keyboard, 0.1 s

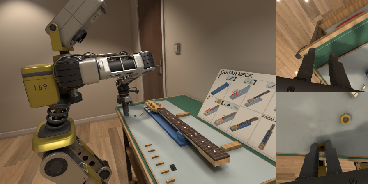R -104 378 922, 0 100 0, 54 0 -84, 13. L -109 238 1205, 0 100 1, 88 0 -48, 25. Base. Camera 402, -2 26 97, 100 8 0

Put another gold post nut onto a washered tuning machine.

R> r7 x13
